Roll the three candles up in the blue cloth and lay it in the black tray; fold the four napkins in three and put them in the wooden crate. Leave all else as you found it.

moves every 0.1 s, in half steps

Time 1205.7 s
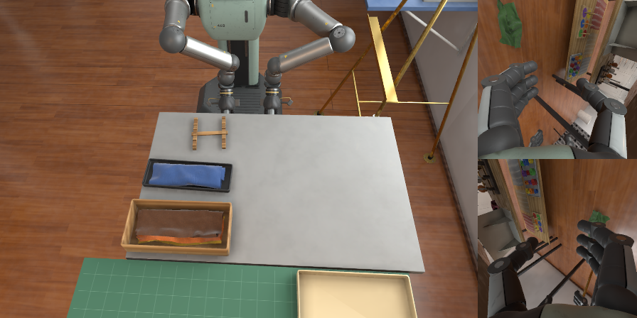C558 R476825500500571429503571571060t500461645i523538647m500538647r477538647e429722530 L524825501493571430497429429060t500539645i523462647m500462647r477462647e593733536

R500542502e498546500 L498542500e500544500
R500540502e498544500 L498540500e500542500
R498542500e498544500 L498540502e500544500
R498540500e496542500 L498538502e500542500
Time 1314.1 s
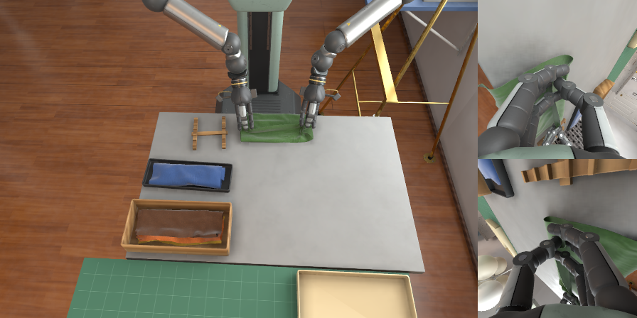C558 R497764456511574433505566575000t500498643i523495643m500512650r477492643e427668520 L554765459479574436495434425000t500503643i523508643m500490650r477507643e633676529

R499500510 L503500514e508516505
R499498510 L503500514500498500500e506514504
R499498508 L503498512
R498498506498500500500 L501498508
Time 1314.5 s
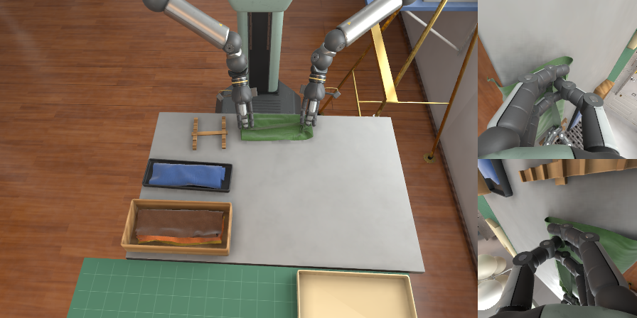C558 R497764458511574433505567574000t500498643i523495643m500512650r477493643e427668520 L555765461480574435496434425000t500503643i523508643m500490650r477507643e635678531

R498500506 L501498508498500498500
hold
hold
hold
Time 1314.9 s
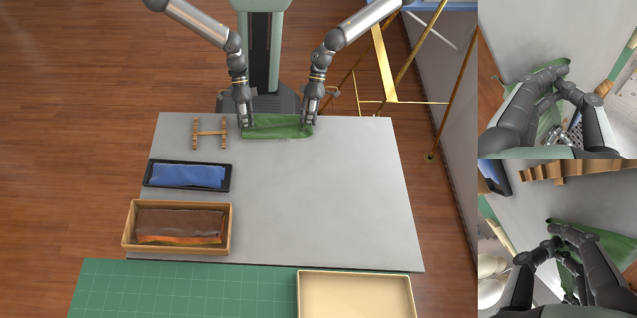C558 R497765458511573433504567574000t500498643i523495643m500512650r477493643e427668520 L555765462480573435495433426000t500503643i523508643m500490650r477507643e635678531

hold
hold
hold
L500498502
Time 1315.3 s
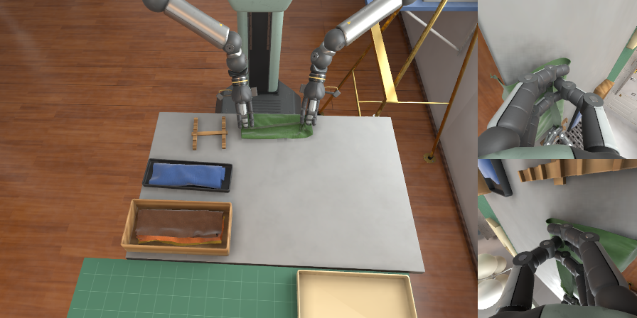C558 R497765458511573433504567574000t500498643i523495643m500512650r477493643e427668520 L555765462480573435495433426000t500503643i523508643m500490650r477507643e635678531

hold
hold
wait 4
L498500502
L498502502502500500500
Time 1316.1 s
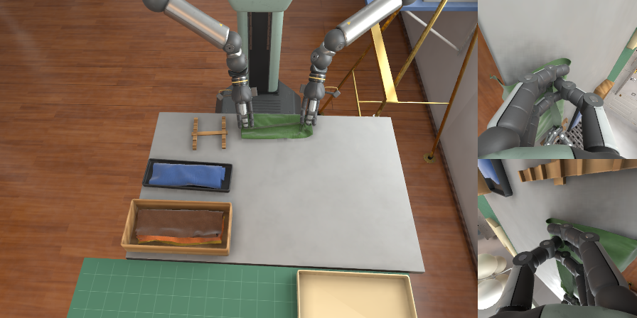C558 R497765458511573433504567574000t500498643i523495643m500512650r477493643e427668520 L555765462480573435495433426000t500503643i523508643m500490650r477507643e635678531

L498502500
L496502500502498498500
L496504502
hold
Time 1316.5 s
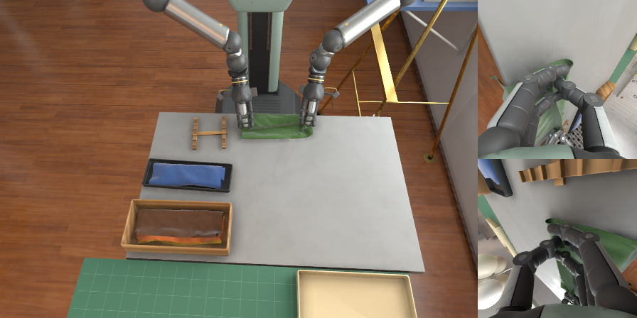C558 R497765458511573433504567574000t500498643i523495643m500512650r477493643e427668520 L555766462482574436495434425000t500503643i523508643m500490650r477507643e634678529

L498500502
hold
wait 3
L500500502
L500502502
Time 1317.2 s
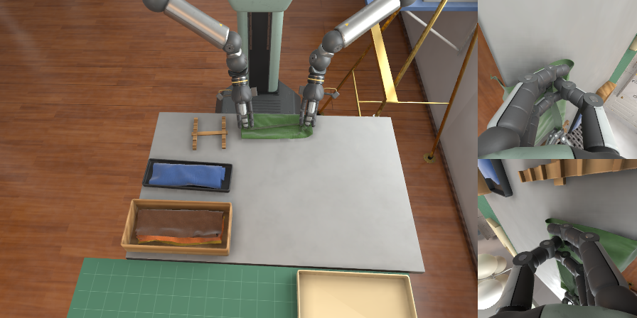C558 R497765458511573433504567574000t500498643i523495643m500512650r477493643e427668520 L555767462482574436495434425000t500503643i523508643m500490650r477507643e634679529

hold
L498502502
L498502502
L500502502
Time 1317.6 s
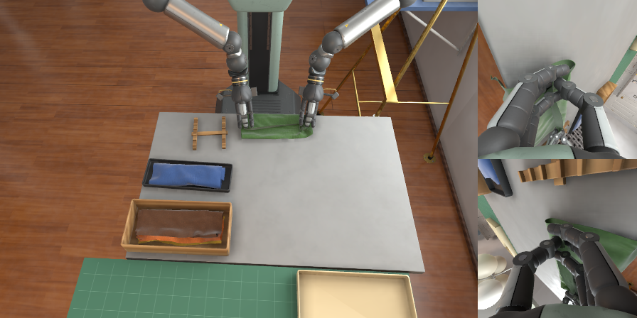C558 R497765458511573433504567574000t500498643i523495643m500512650r477493643e427668520 L555768462482574436495434425000t500503643i523508643m500490650r477507643e633679529

L500502502
hold
L500502502
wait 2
L500502498
L500502496
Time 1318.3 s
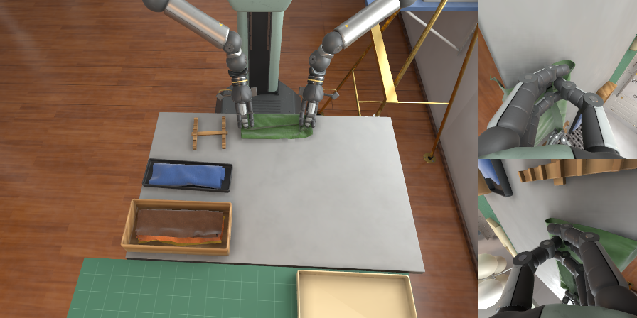C558 R497765458511573433504567574000t500498643i523495643m500512650r477493643e427669520 L555768461482574436495434425000t500503643i523508643m500491650r477507643e633679529

L500502494
L499502492
L499502492
L498502492
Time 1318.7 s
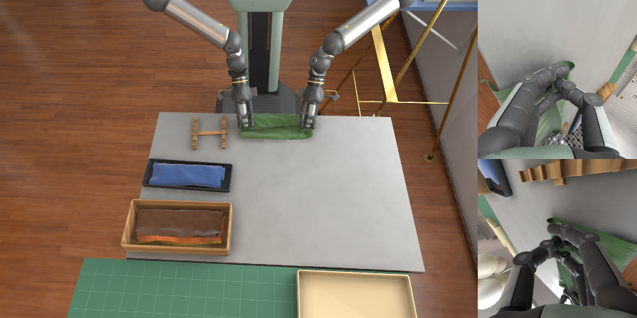C558 R497765458511573433504567574000t500498643i523495643m500512650r477493643e427669520 L555768460482574436495434425000t500503643i523508643m500491650r477507643e633679529

L497502490
L497500490
L499500492
L500502494
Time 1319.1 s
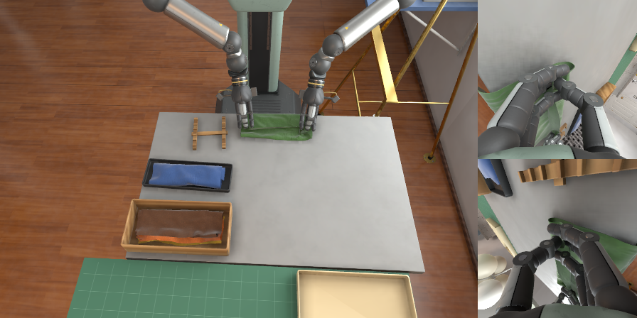C558 R497765458511573433504567574000t500498643i523495643m500512650r477493643e427669520 L554768457482574436495434425000t500503643i523508643m500491650r477507643e632679528

L500500496
L500500496
hold
hold
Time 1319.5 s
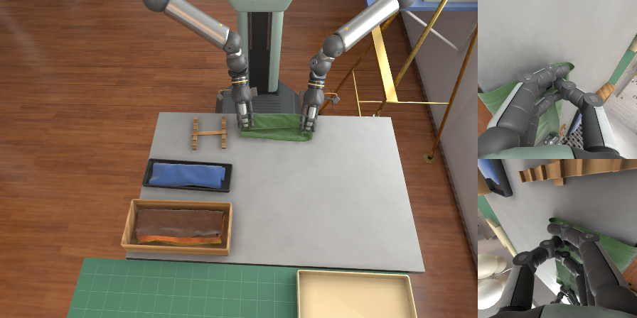C558 R497765458511573433504567574000t500498643i523495643m500512650r477493643e427669520 L554768456482574436495434425000t500503643i523508643m500491650r477507643e632679528

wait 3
R500496500 L498498502502500500500
R500494500502500500500 L498494500
R500492498504500500500 L498490498502502500500
R498490496504500498500 L498484498502502500500
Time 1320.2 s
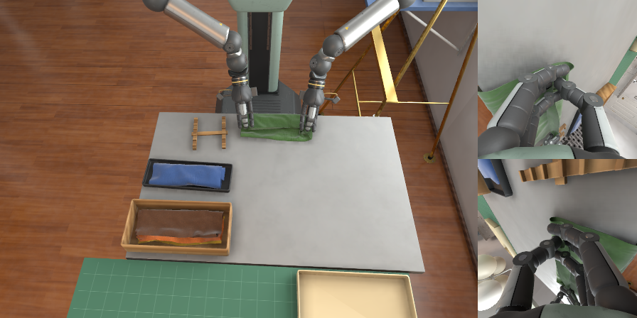C558 R497764458511574434504566575000t500498643i523495643m500512650r477493643e427668520 L554767456482575437495435424000t500503643i523508643m500490650r477507643e632679527

R498488496504500498500 L498482498504500502500
R500486494504500498500 L498482498504500502500
R502486494504500498500 L498480496504502502500
R500486494504500500500 L498480496504502502500
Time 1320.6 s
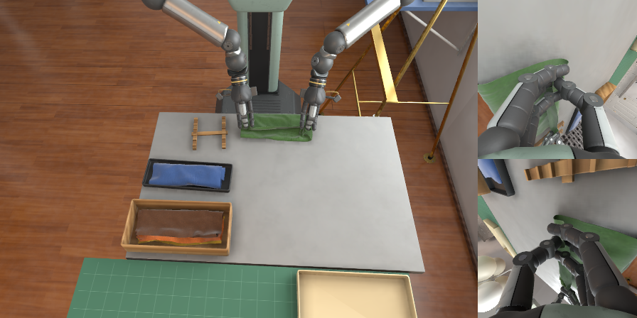C558 R497762456512576436506564577000t500498643i523495643m500512650r477492643e426667521 L554764455480577439495437422000t500503643i523508643m500490650r477507643e632677528

R499486492506498500500 L498482494504502502500
R499486490506498498500 L499482490504502502500
R497486488506500498500 L499482486504502502500
R497486486506500500500e508490499 L497482484506502504500
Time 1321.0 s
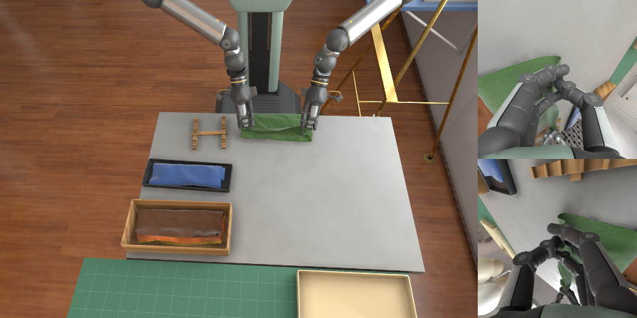C558 R497759454514579440506560580000t500498643i523495643m500512650r477492643e426665521 L554760453478579442495440420000t500503643i523508643m500490650r477507643e632675528

R499486484506500500500 L497482480506502504500
R499486484506500498500 L497484480506502504500
R499486484506500498500 L497484480506502502500
R497484482504500500500 L499482480506504502500
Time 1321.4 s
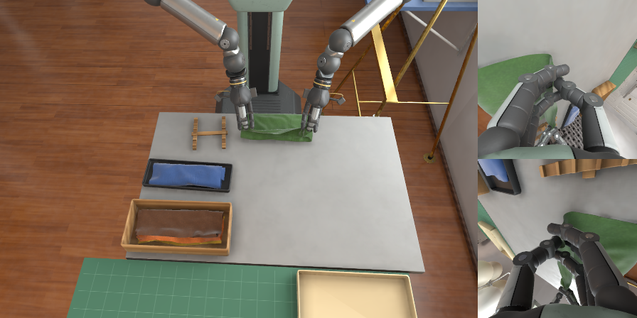C558 R497757451514581443506557582000t500498643i523495643m500512650r477492643e427664521 L554757449475581446495444418000t500503643i523508643m500490650r477507643e630673527

R497484482504498500500 L499482480506504504500
R497486484506498498500 L499484480506502504500
R497488484506500498500 L497486480506502504500
R497488482506500500500 L497486480504502504500
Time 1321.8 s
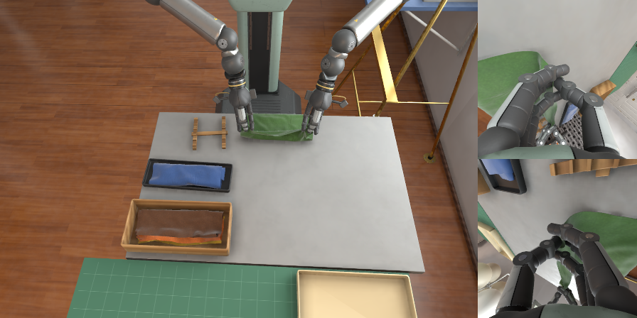C558 R497754446516583447506553585000t500498643i523495643m500512650r477492643e428663521 L553754443472583451494448415000t500503643i523508643m500490650r477507643e628672526

R499488480506500500500 L499486478504502502500
R499488480506500498500 L499488478504502502500
R499490482 L497488478506502504500e477492485
R497492480504500500500 L497490478506500504500
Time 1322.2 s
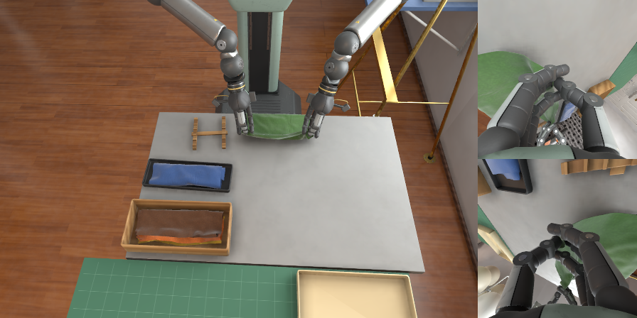C558 R497752441516585450506549587000t500498643i523495643m500512650r477492643e430663521 L553752438469584455494451413000t500503643i523508643m500490650r477507643e625671523

R497492480506500500500 L496490476504500502500
R497492480506500498500 L498492476504502502500
R499492480504500498500 L498492476504502502500
R499492480504498500500 L497492478504502504500
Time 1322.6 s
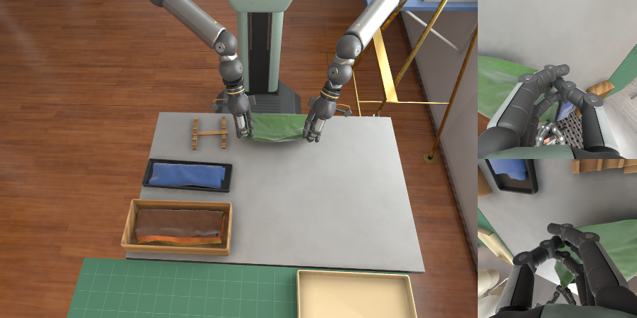C558 R496750436517587454507546589000t500498643i523495643m500512650r477492643e433664519 L552751433467585459494455411000t500503643i523508643m500490650r477507643e621671521

R497492482504498500500 L497492480504502504500
R497492484504500500500 L499492482504500502500
R497494488 L497492486504500502500
R498494492502500498500 L497494490
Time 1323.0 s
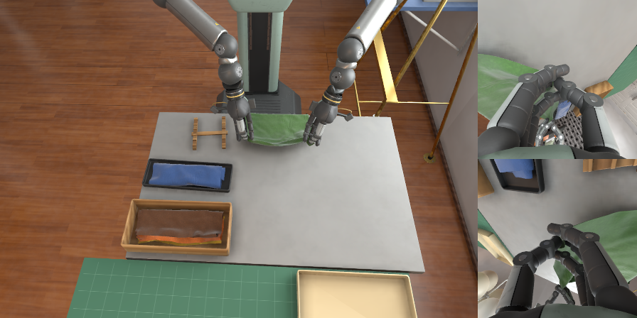C558 R496749433517588457506543590000t500498643i523495643m500512650r477492643e436664518 L552749428465586462494458410000t500503643i523508643m500490650r477507643e617671519

hold
R498498502500500500500
hold
R500498502
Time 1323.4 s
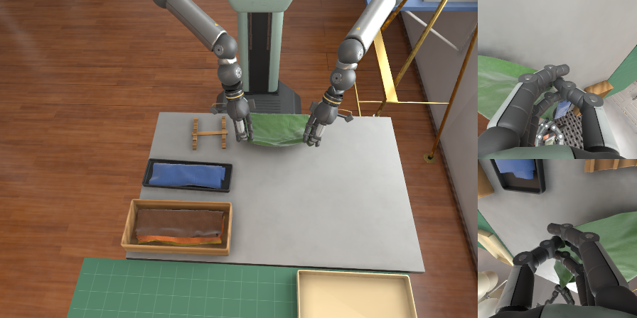C558 R496749432518589457506542590000t500498643i523495643m500512650r477492643e436664518 L552749428465586462494458409000t500503643i523508643m500490650r477507643e616671518

hold
hold
hold
R498502504498500500500 L500500506
R498504506496500500500 L501504508498500498500
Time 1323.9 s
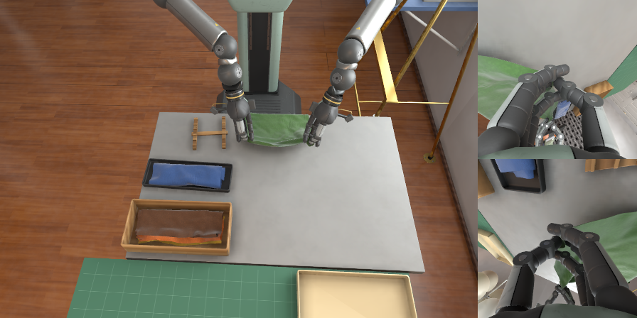C558 R496749432518588457506543590000t500498643i523495643m500512650r477492643e436664518 L552749428465586462494458410000t500503643i523508643m500490650r477507643e617671518

R498508506494500500500 L501508512494500498500
R498510506494500500500 L499510516492500497500
R499514508492500501500 L501510520492498497500
R499514510490500501500e492504501 L501508522490498497500
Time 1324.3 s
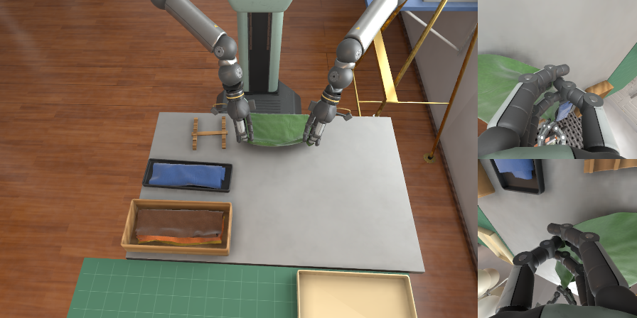C558 R496752433517586453506547588000t500498643i523495643m500512650r477492643e434665519 L552752431467584458494453412000t500503643i523508643m500490650r477507643e620672520

R499512514490500501500 L501506522490498499500
R499504516490502501500 L502502524492498499500
R499502518492502502500 L500500526492498497500
R501500520492500502500 L500496524490498497500
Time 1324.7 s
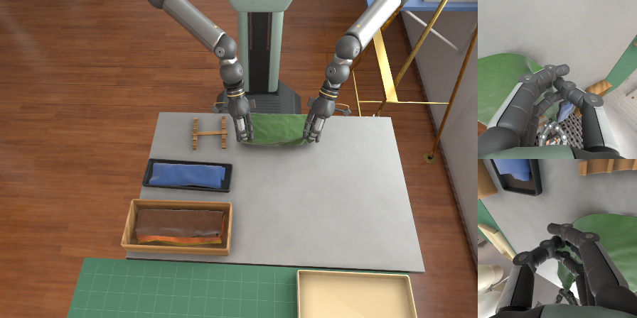C558 R496754436516583447506553585000t500498643i523495643m500512650r477492643e431665519 L553753435469582451494447415000t500503643i523508643m500490650r477507643e625673523

R501500520490500503500 L500496524492498497500
R499498520490502503500 L502496524492498499500
R499498520492502502500 L500496526492498499500
R499500520492502502500 L502498526492498497500
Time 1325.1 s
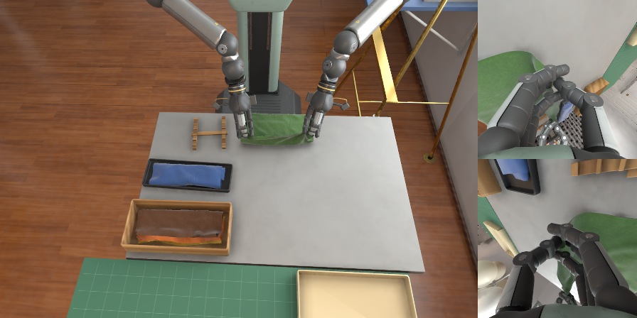C558 R496754440514580441505559581000t500498643i523495643m500512650r477492643e429664520 L553752440471579446495442419000t500503643i523508643m500490650r477507643e629673526

R499502520492502502500 L500500526492498497500
R499502518492502502500 L500502524492498499500
R501502518492502502500 L500504524492498499500
R501504520494500502500 L500504524494498496500e504500504
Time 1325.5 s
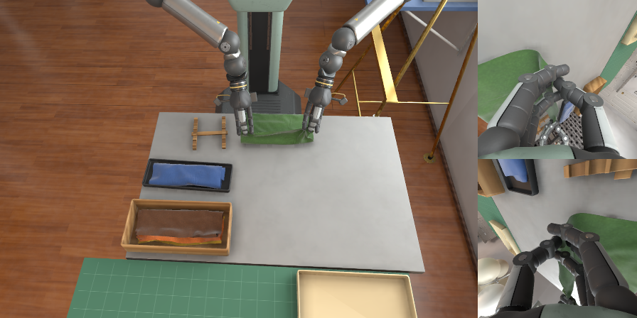C558 R496754443512576437505563577000t500498643i523495643m500512650r477492643e429664520 L554753445474576440495437423000t500503643i523508643m500490650r477507643e632674529

R501504522494500502500 L500504524494498496500e504500504
R499504520492502502500 L500502524492498499500e506502506
R501504518492502502500 L500506524492498499500
R501506518494502502500 L500506524494498498500
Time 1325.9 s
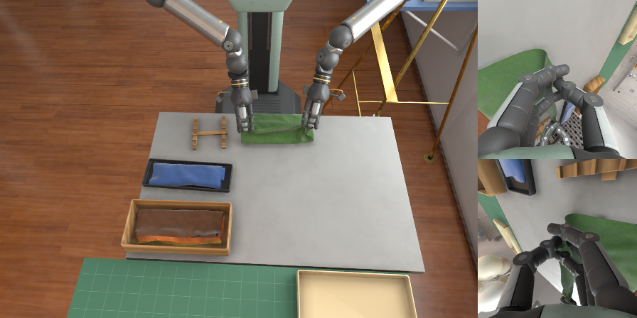C558 R497756447510573433505567574000t500498643i523495643m500512650r477492643e429664520 L554754450476573436495433426000t500503643i523508643m500490650r477507643e634674530

R501508518494502500500 L499508522496498498500
R499510518496500500500 L499510520496498498500
R497510518496500502500 L499512520496498496500
R499510518496502502500 L499514520496498496500
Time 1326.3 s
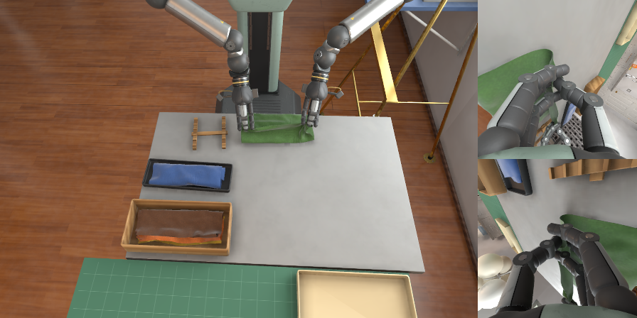C558 R497758451509571430504570571000t500498643i523495643m500512650r477492643e430666520 L554756454478571433495431428000t500503643i523508643m500490650r477507643e635676531

R501510516496502500500 L499514518496498498500
R501508514496500500500e508500498 L501510514496498498500
R501506512e508500498 L499508512496500498500
R501502508498500500500 L499506510
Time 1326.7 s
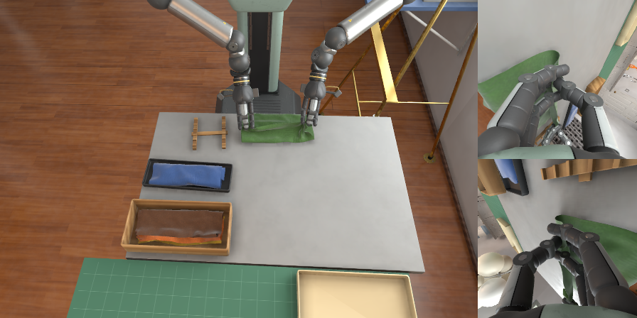C558 R497760453508569428505572570000t500498643i523495643m500512650r477492643e431666519 L554759457480569431495429430000t500503643i523508643m500490650r477507643e635678531

L498502506
R498500502
R498500502
hold
hold
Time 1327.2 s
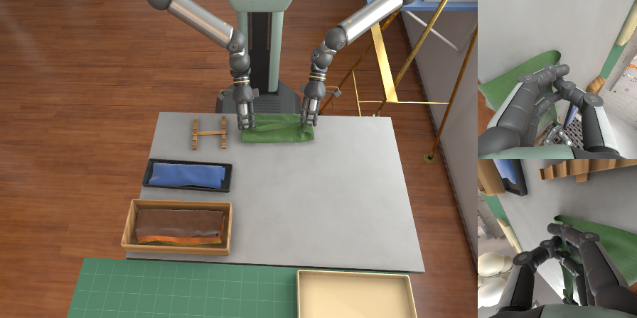C558 R497760454508569428505572569000t500498643i523495643m500512650r477492643e431666519 L554760457480569431495428430000t500503643i523508643m500490650r477507643e635678531

R498498504 L498498504
R498500506498502500500 L498500506498498500500
R499502508 L498504506
R501504510498500502500 L499506508496500500500
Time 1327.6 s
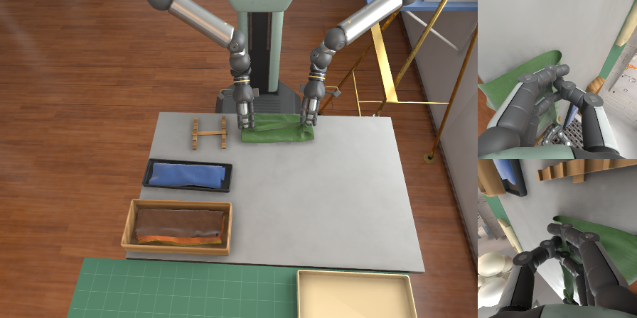C558 R497761454507568427505572569000t500498643i523495643m500512650r477492643e431667519 L554760458480568430496428431000t500503643i523508643m500490650r477507643e635678531

R499504512496500502500 L501506508496500498500
R499504514 L501508510496498498500
R499504512498502500500 L499508510
R499504510498502502500 L499506510498498500500r500499500
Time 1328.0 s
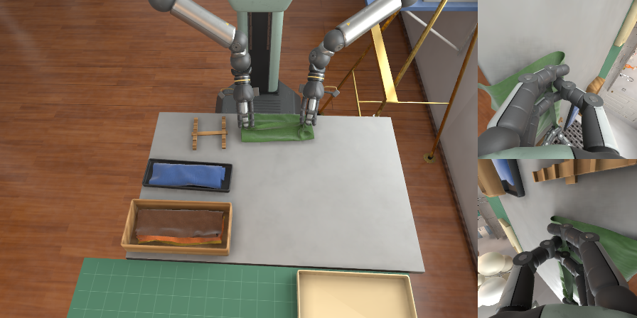C558 R497762457506567426505574567000t500498643i523495643m500512650r477492643e433667518 L554762460481567428496426433000t500503643i523508643m500490650r477507643e636680531

R499502508t500506496i500504501m500486494r500504501 L498502506t500494497i500496501m500513494r500495501
R499500508502500500500t500501500i500506503m500489496r500508503 L498500504502500498500t500499500i500492503m500509496r500492503
Rt500492502i500512504m500495497r500515504 Lt500507502i500485504m500502497r500486504
R498500504502500500500t500495502i500507503m500492497r500510503 L498496502502498498500t500505503i500490503m500505497r500491503
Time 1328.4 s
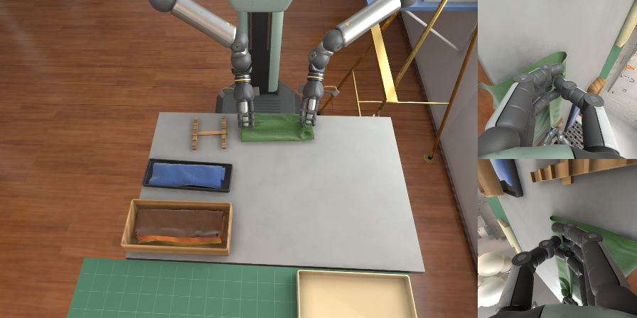C558 R497763458505568427504573568000t500495644i523503646m500511649r477502646e433668518 L554763460482568428495427432000t500505643i523498646m500490649r477497646e635680531

R500500504502500500500t500491502i500508501m500495496r500509501 L498498504t500508503i500491502m500503496r500491502
R500500506504500500500t500495501i500502500m500494496r500503500 L498496506504498500500i500497500m500504496r500497500
R501498510506502500500t500493500i500505500m500499496r500505500 L499498510506498498500t500508501i500495500m500499497r500495500
R501496514506502500500t500496500i500502500m500499498r500502500 L499496512506498498500t500504500i500499500m500500498r500499500
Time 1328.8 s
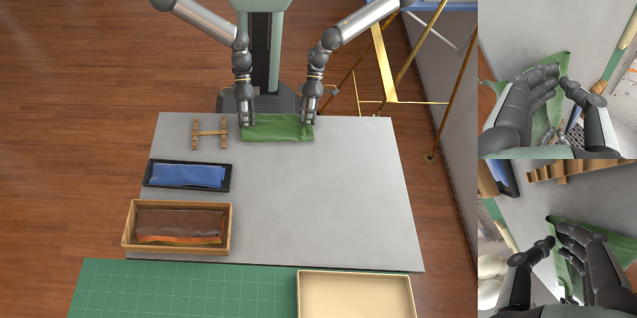C558 R498763459505570429505571570000t500489645i523507646m500507645r477507646e433667518 L554763461484570430496429430001t500512646i523492647m500493645r477492646e634679529

R501496516506502502500t500494499i500505500m500504499r500505500 L499496512506498498500t500504499i500496500m500496500r500496500
R501498516506502502500t500499499i500503500m500504501r500503500 L499496512506498498500t500500499m500497501r500498500
R501496516506502502500t500497500i500505500m500507502r500506500 L497498514506498498500t500502499i500494500m500494502r500495500
R501496516506502502500t500499500m500505502r500504500 L497498514506498496500t500500499i500497500m500497501r500497500
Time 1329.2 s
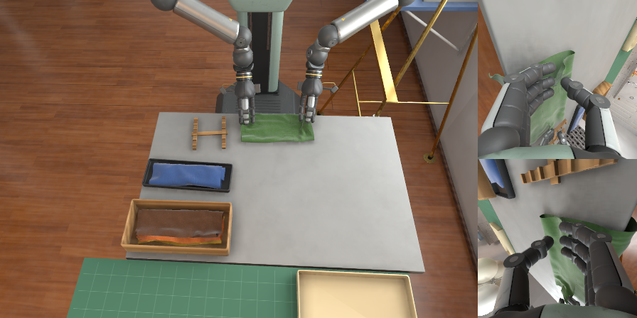C558 R498763462503573432505568573008t500485645i523512646m500511645r477512646e434666518 L554763464486573433496432427008t500514645i523488647m500489646r477489646e632677528

R501498514506500502500t500495500i500506500m500507501r500506500 L499496512506498496500t500504500i500495500m500495501r500495500
R503498514506500500500t500498500i500502500m500503500r500502500 L501496510506498498500t500502500i500498500m500498500r500498500
R501498512504502500500t500495500i500505500m500505500r500504500 L501498510504498498500t500505500i500495500m500495500r500495500
R501498508t500493500i500507500m500507500r500507500 L499498508502498498500t500507500i500493500m500493500r500493500
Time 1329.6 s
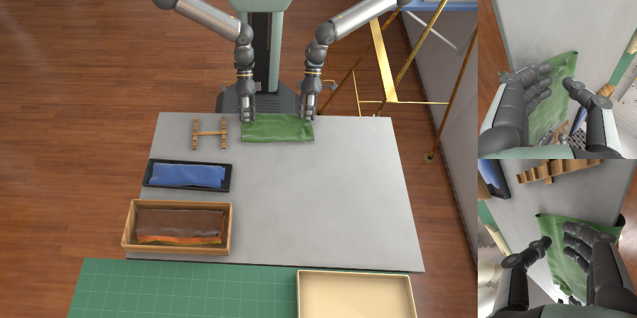C558 R499763465502576435505565576019t500481645i523517646m500517646r477517646e435666518 L555763466489576436495435424017t500518645i523483647m500484646r477484646e630676527

R500498506502500500500t500494500r500506500 Lt500507500i500493500m500493500r500493500e492492495
hold
hold
hold
R498498504t500499500r500501500 L498496504502500500500t500501500m500499500r500499500
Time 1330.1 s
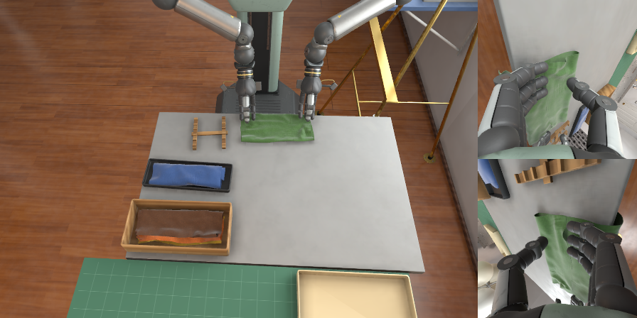C558 R499763465503577436505564577029t500476645i523523646m500523646r477522646e435665518 L555763466489576436495435424028t500524645i523477647m500478646r477478646e629675526

R498496506t500498500i500501500m500501500r500502500 L498496506t500502500i500498500m500498500r500498500
R499494510502500502500 L499494510502500500500
R499492514t500498500i500502500m500502500r500502500 L501492514
R501490516502502502500t500498500i500502500m500502500r500502500 L501490514504498498500t500502500i500498500m500498500r500498500
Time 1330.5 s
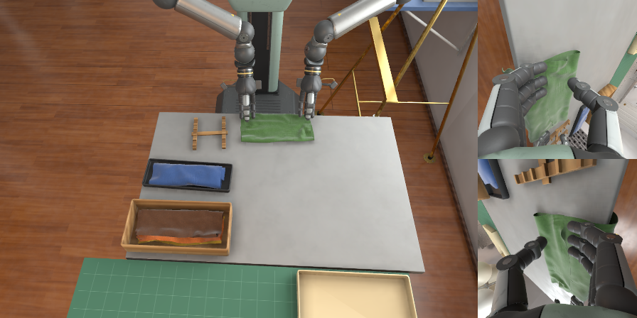C558 R499762467502577437505563577032t500474645i523524646m500524646r477524646e436665518 L555762468489577437495436423031t500525645i523476647m500476646r477476647e630674527

R501490518i500502500m500502500 L501490516
R499492520502502500500t500498500i500502500m500502500r500502500 L499492518t500503500i500498500m500497500r500497500
R498492526504500500500t500498500 L497492522502500498500t500502500m500498500r500498500
R498494532502500502500t500497500i500503500m500503500r500503500 L496492528504500498500t500503500i500498500m500497500r500497500
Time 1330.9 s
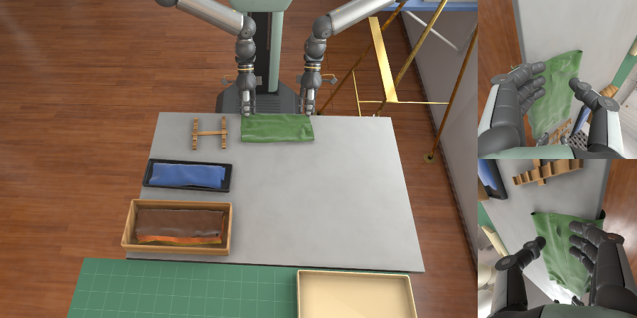C558 R499760471501579438505562579036t500472645i523526646m500526646r477526647e436663519 L555760471491578439495438422036t500528645i523474647m500474646r477474647e629672526

R496496536t500498500i500502500m500502500r500502500e512488501 L494494532t500502500m500499500r500499500
R496496538502502502500t500497500i500503500m500503500r500503500 L494496534502498500500t500503500i500497500m500498500r500498500
R496496538t500498500r500501500 L496496532t500502500i500498500
R498498538t500497500i500502500m500502500r500502500 L494498532t500503500i500497500m500497500r500497500
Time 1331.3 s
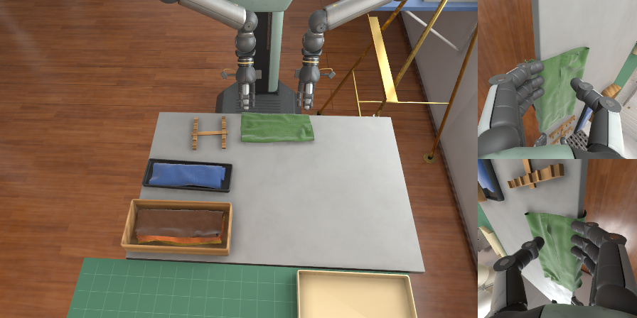C558 R499760478500579439505561579041t500470645i523528646m500529647r477529647e439660519 L554760477491579440495439421040t500530645i523472647m500472647r477472647e628671526

R498502536t500498500 L494502530500500498500t500501500i500499500m500498500r500498500
R498510530498500500500t500497500i500503500m500503500r500503500 L498510526498498498500t500503500i500497500m500497500r500497500e485498489
R498520524494500500500t500499500i500502500m500502500r500502500 L497518522494500498500t500501500i500499500m500499500r500499500e485508487
R499526518490500501500t500496500i500504500m500504500r500504500 L499524518490500501500t500504500i500496500m500496500r500496500e491520489
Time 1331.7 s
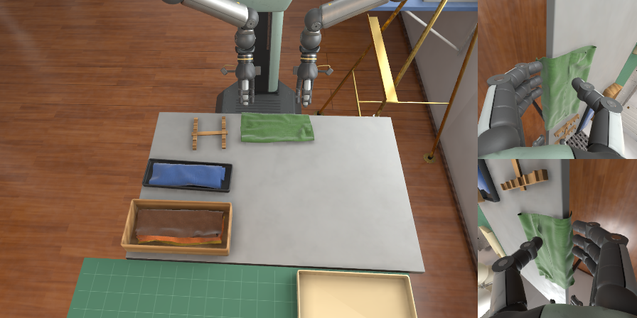C558 R498761485500579438505562578046t500468645i523531646m500531647r477531647e442661518 L554761483492579439495439421045t500532645i523469647m500469647r477469647e625671524

R501526514490500503500t500498500i500501500m500501500r500502500 L499528514490500501500t500502500i500499500m500499500r500499500
R501528508492500502500t500496500i500504500m500504500r500504500 L501528508492500501500t500504500i500496500m500496500r500496500
R500526502492500501500t500498500i500501500m500501500r500501500 L498526502492500501500t500502500i500499500m500499500r500499500
R498524496492500501500t500496500i500504500m500504500r500504500 L498524496494500500500t500504500i500496500m500496500r500496500
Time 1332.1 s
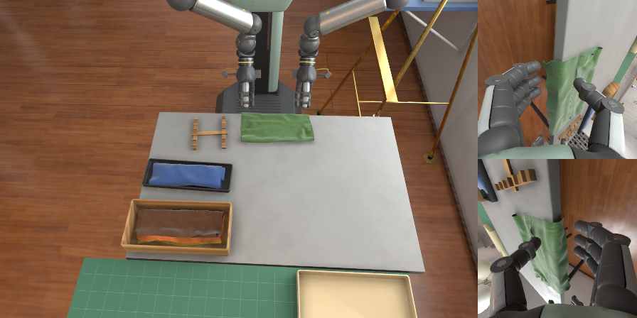C558 R499768486499574433504567574052t500465645i523534646m500534647r477534647e448666516 L554768485492574433496433426051t500535645i523466647m500466647r477466647e624676522

R498522494494500500500t500498500i500502500m500501500r500501500 L498522494494500498500t500502500i500499500m500499500r500499500
R498520492496500500500t500496500i500504500m500504500r500504500 L500520494t500504500i500496500m500496500r500496500
R498516492496500500500t500498500i500501500m500502500r500501500 L498516494496500500500t500502500i500498500m500499500r500499500
R498512496t500497500i500503500m500503500r500503500 L498512494496500500500t500503500i500497500m500497500r500497500
